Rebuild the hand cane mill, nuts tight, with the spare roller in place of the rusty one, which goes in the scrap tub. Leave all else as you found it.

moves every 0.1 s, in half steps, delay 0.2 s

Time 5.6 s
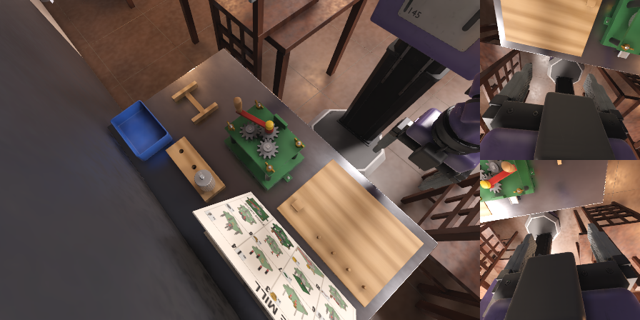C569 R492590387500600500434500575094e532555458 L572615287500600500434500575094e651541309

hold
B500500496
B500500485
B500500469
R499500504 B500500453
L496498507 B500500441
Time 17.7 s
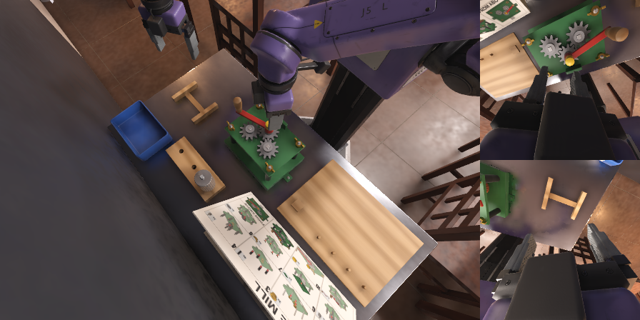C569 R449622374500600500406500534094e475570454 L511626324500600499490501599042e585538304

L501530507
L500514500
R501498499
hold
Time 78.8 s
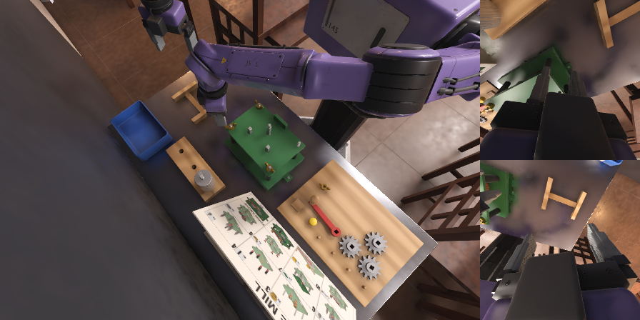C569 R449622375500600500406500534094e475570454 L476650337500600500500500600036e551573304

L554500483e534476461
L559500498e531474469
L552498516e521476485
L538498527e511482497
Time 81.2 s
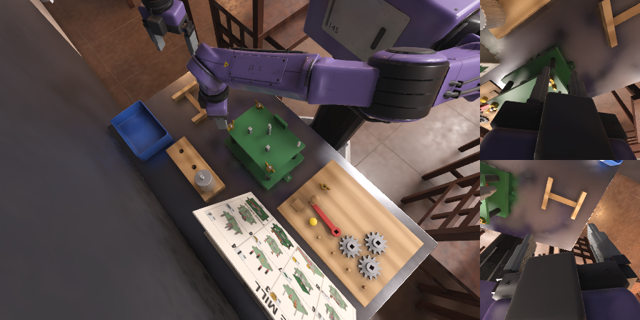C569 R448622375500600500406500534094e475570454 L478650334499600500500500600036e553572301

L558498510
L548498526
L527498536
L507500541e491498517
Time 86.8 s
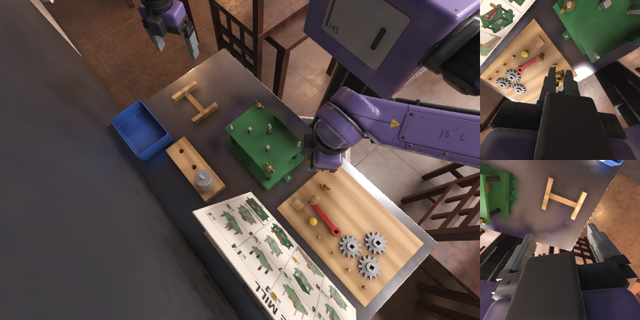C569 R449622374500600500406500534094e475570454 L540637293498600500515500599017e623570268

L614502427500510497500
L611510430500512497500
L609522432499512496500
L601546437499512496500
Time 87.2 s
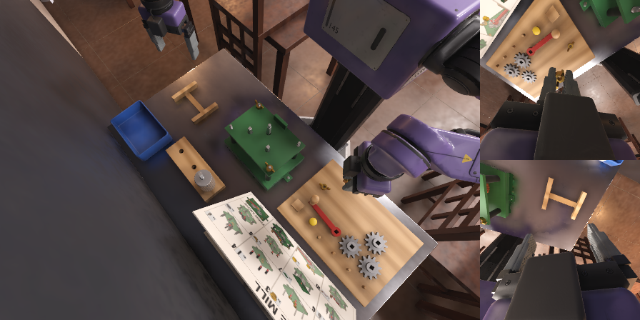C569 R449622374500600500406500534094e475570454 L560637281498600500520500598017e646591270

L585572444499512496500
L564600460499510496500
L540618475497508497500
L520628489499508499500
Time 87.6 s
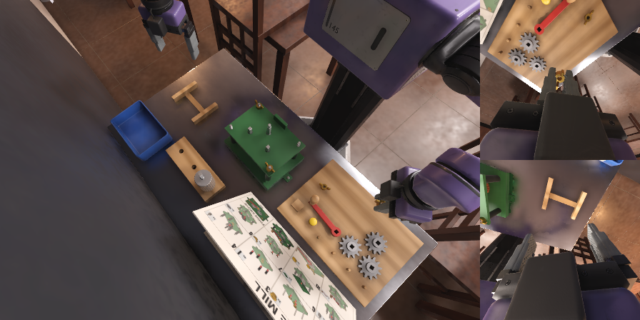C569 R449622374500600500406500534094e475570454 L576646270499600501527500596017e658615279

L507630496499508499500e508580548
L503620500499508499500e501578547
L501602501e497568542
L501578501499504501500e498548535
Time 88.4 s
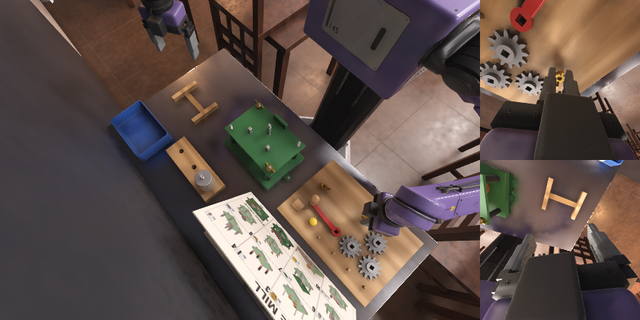C569 R449622374500600500406500534094e475570454 L579680268500600500534500594017e659636293

hold
L500500500
hold
L500500500500500500519
hold
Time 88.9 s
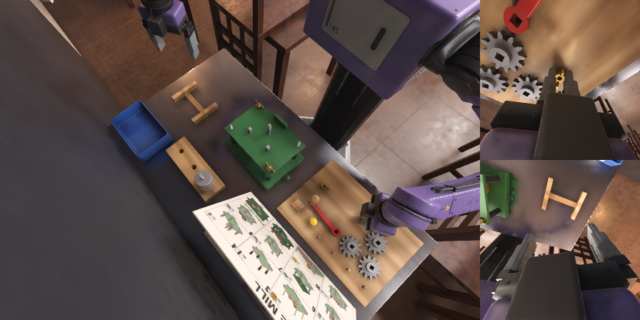C569 R449622374500600500406500534094e475570454 L579682268500600500534500594017e659636293

hold
hold
L500498500
L500486500
L500466500500498500500
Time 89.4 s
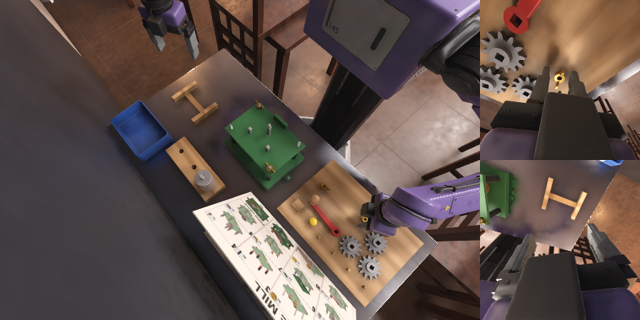C569 R449622374500600500406500534094e475570454 L579682268500600500534500594036e659636293

L500438500500494500500e503464475
L500412500500492500500e502448465
L494392503500490500500e498434455
L486382506501490499500e489422443
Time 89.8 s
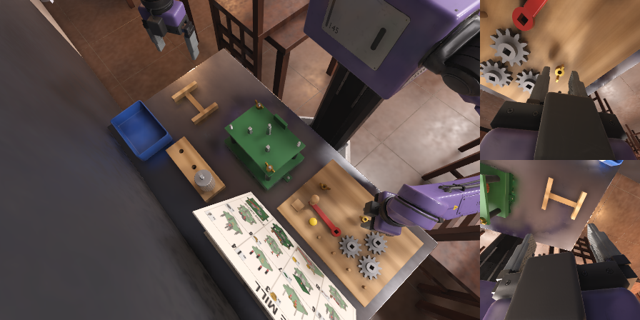C569 R449622374500600500406500534094e475570454 L579673268499600500531501595036e660631290

L470382512501490499500e476404433
L453388521501488499500
L432404531501486499500
L413424537500484500500
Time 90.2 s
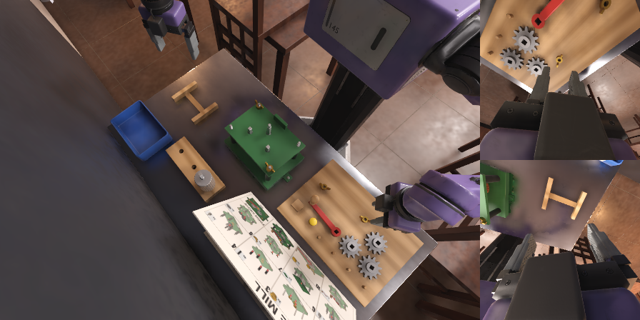C569 R449622374500600500406500534094e475570454 L575653270500600500525500597036e657616279

L398448544500484500500e409326444
L389468547501482501500
L382484551501484501500
L379494551501486501500
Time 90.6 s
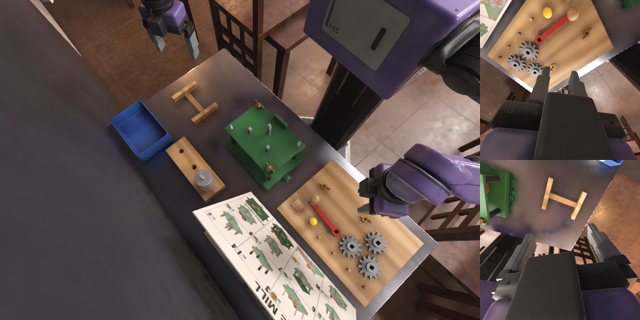C569 R449622374500600500406500534094e475570454 L560643276501600499516501599036e642587269

L378498550500488503500
L379500551501488504500
L379500551501488504500
L382502551501488504500
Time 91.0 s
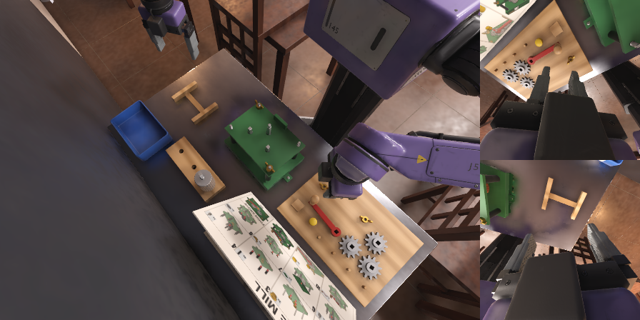C569 R449622374500600500406500534094e475570454 L539642285502600499508501600036e618568268

L388504549500490503500
L399510543500490503500e394488526
L428520529e423504516
L457528517
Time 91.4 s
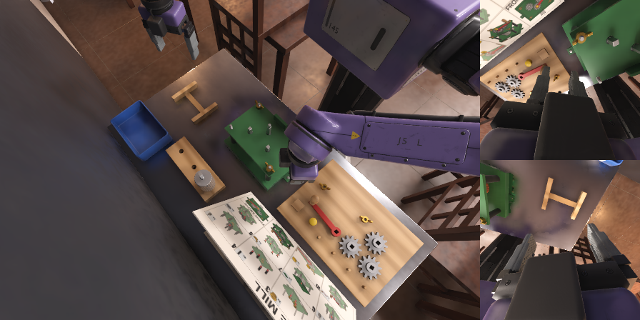C569 R448622374500600500406500534094e475570454 L520642294501600500501500600036e597562273

L483524506
hold
L499504499
hold
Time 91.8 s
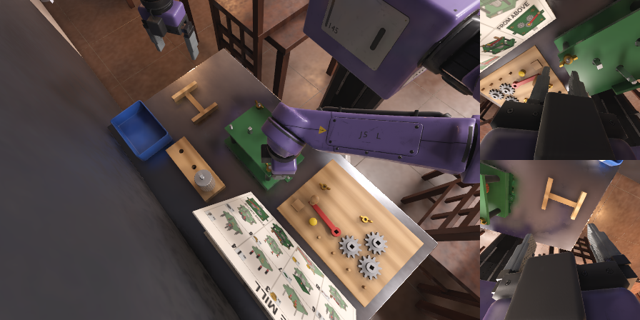C569 R449622374500600500406500534094e475570454 L515646296501600500500500600036e591563274

hold
L499508499
L499518499
L499524499
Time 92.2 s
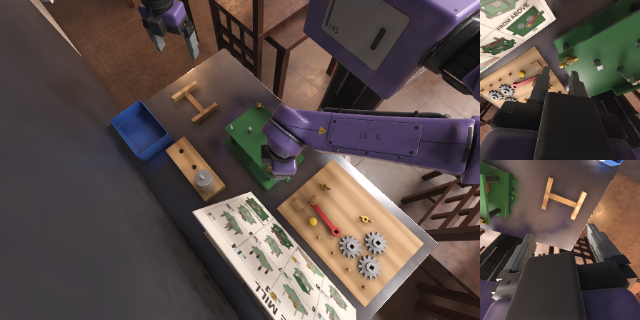C569 R448622374500600500406500534094e475570454 L515647296500600500500500600036e590563274

L496524501
L482516510
L467508515
L453502510
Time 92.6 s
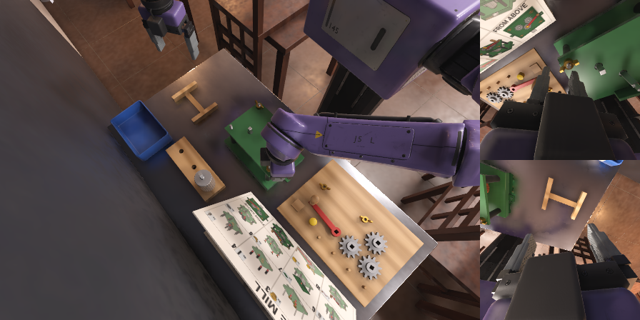C569 R449622374500600500406500534094e475570454 L514650296500600500500500600036e588565274

L446500500e462514510
L449500483
L462500470
L482500462
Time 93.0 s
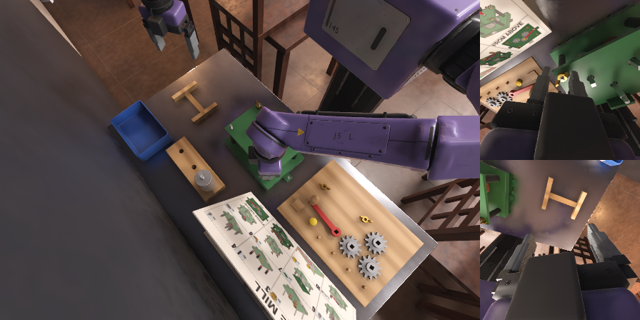C569 R449622374500600500406500534094e475570454 L505651297500600500500500600036e581566276

L503498460
L526500463
L541500471
L555500485
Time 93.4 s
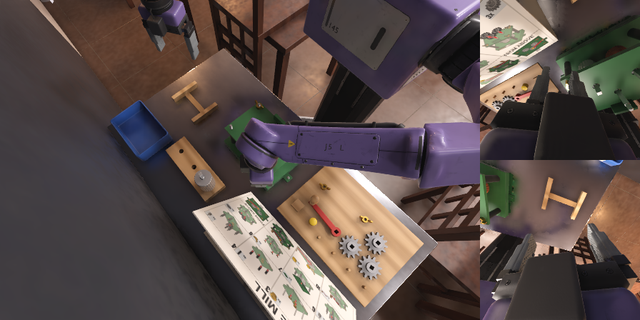C569 R448622374500600500406500534094e475570454 L504651291500600500500500600036e582568275

L558500499e552494482
L555500516500500500500
L542498529
L521498538
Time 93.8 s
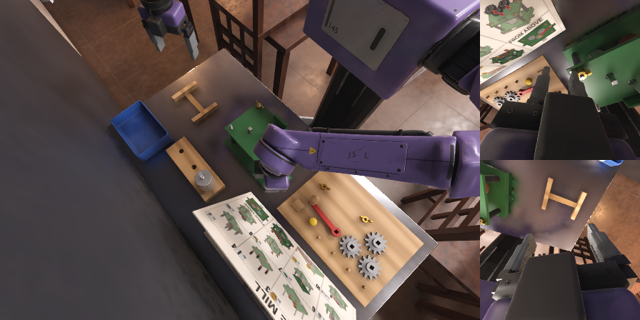C569 R449622374500600500406500534094e475570454 L513651289500600500500500600036e590567272

L498498541
L477500539
L462500532
L448500518
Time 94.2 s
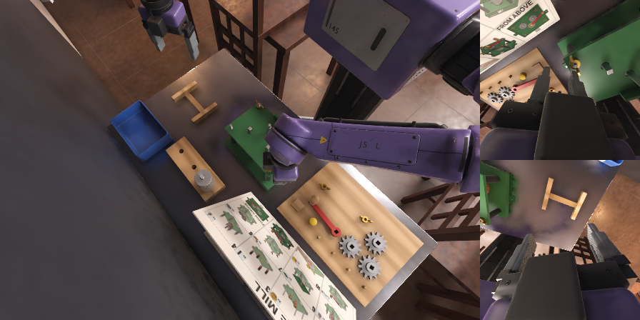C569 R449622374500600500406500534094e475570454 L515651295500600500499500600035e590565273

L441500502e453516512
L444500485
L456500473
L478498463
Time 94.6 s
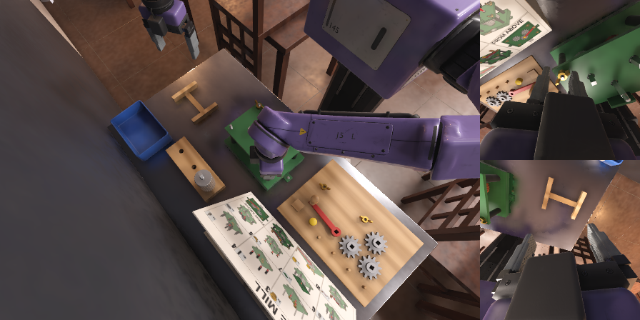C569 R449622374500600500406500534094e475570454 L506651297501600500500500600036e582566276

L497498460
L522498462
L538500468
L552500482
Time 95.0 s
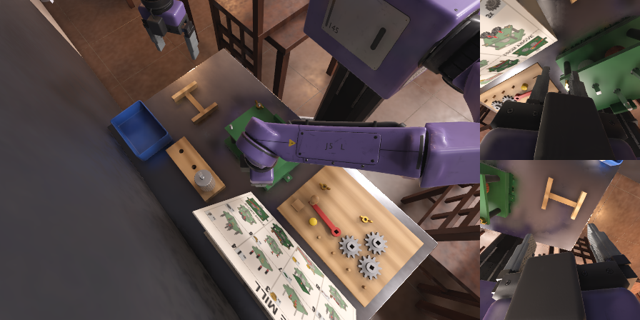C569 R449622375500600500406500534094e475570454 L504650291500600500500500600036e582568275

L558500496e551496481
L555500513
L546500527
L525500537
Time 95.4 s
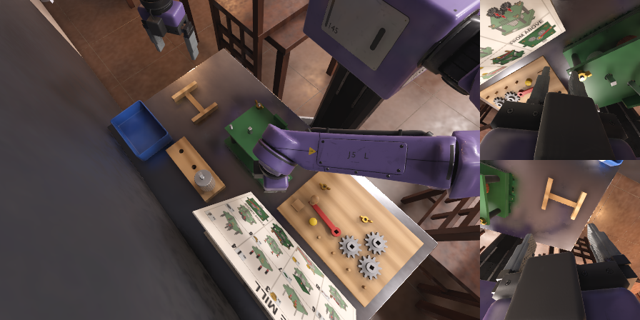C569 R448622374500600500406500534094e475570454 L513650289499600500499500600036e590567272

L504500541
L480498539
L464500535
L449498522e452508517
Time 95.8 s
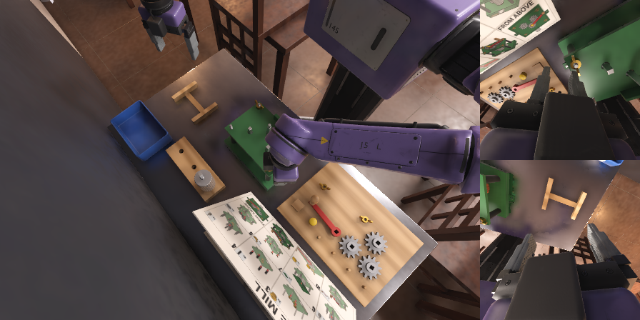C569 R449622374500600500406500534094e475570454 L515650295499600499499501600035e590565273

L442498507
L441498488
L454502473
L475500463
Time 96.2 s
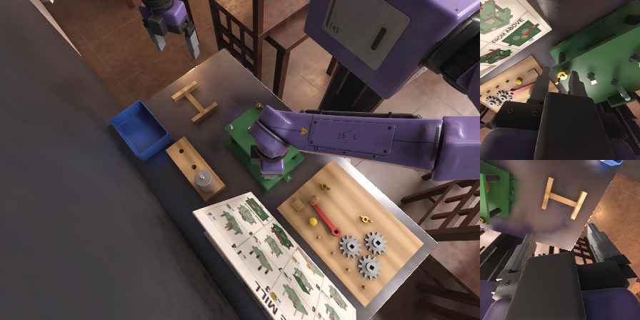C569 R449622374500600500406500534094e475570454 L506650297500600500500500600036e582566276

L497500460
L519498462
L536500468
L548500481e548498478
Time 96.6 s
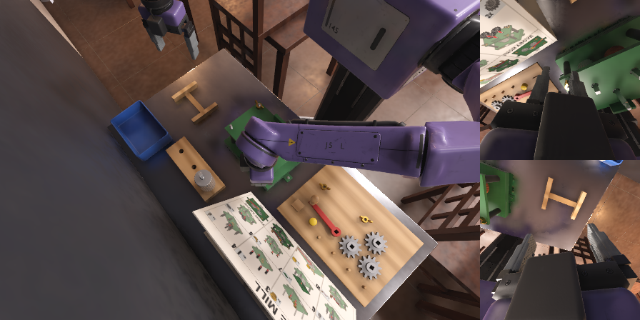C569 R449622374500600500406500534094e475570454 L504650291500600500500500600036e582567275

L554500495e548498481
L541500502
L524498504
hold
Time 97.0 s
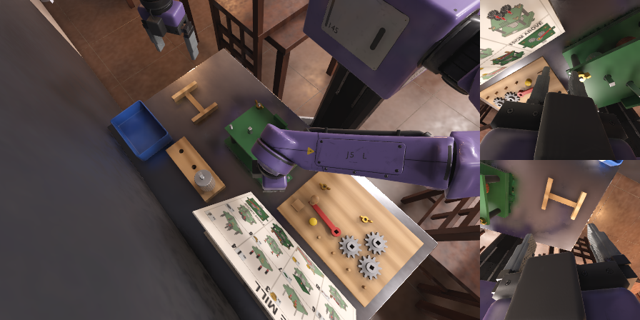C569 R448622374500600500406500534094e475570454 L512650289499600500499500600036e589567272

hold
hold
hold
L514500511
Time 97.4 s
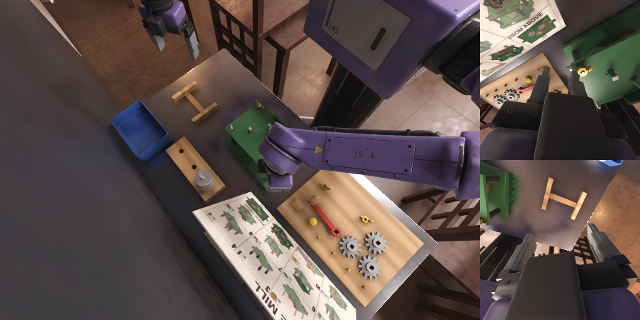C569 R448622374500600500406500534094e475570454 L513650289500600500500500600036e590567272

L527500521
L524500533
L510500538
L487500538
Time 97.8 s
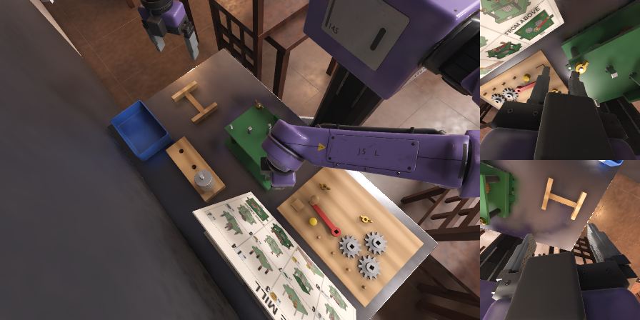C569 R448622374500600500406500534094e475570454 L515650292499600500500500600035e592566272

L467500535
L450498524e453506515
L442498509e452512514
L441498491e459516510
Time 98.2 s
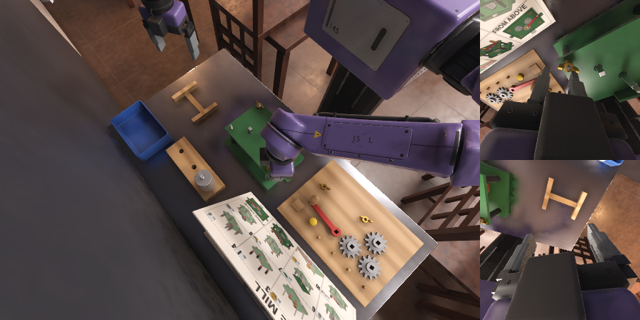C569 R449621374500600500406500534094e475570454 L512650297500600500500500600036e586565275

L451500476
L471500464
L492500460
L516500462
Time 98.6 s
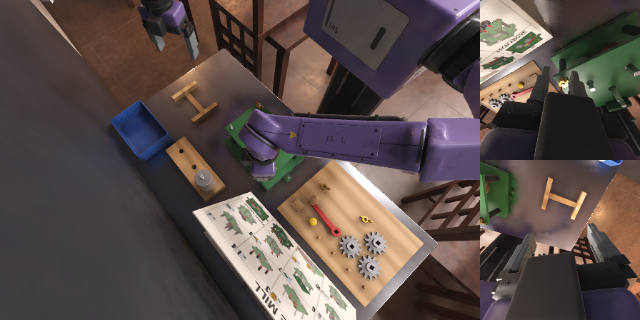C569 R448622374500600500406500534094e475570454 L503650295500600500500500600036e580567276

L534500466
L548500478
L558500491e554496481
L558500508
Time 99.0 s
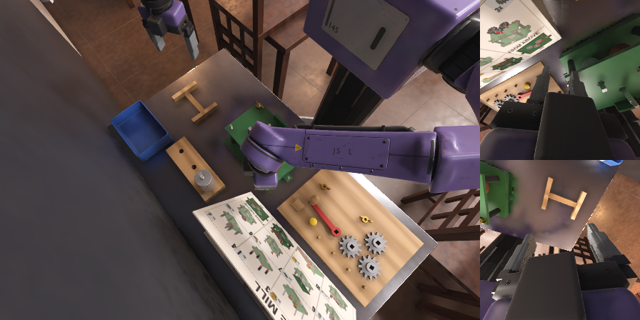C569 R448622374500600500406500534094e475570454 L507650289500600500499500600036e585567274

L552498522
L532498533
L511498540
L487500541
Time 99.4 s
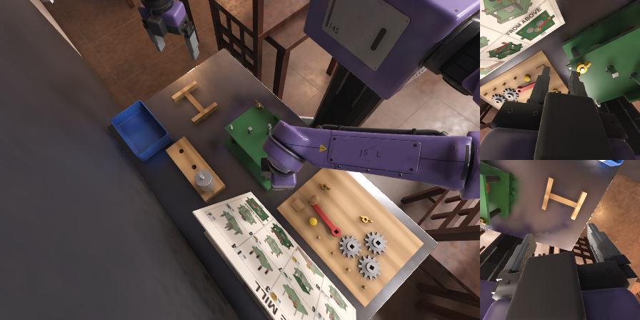C569 R449622374500600500406500534094e475570454 L516650291499600500499500600035e592566272

L469500537
L453500526e453506515
L445500512
L443500494
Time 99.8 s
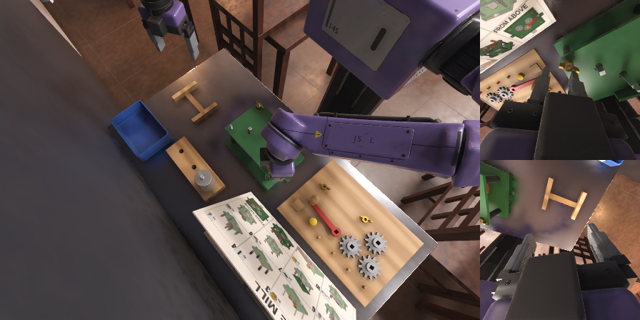C569 R449622374500600500406500534094e475570454 L513650297500600500500500600036e587564275

L453500481
L480500486
L507500501
L525500517
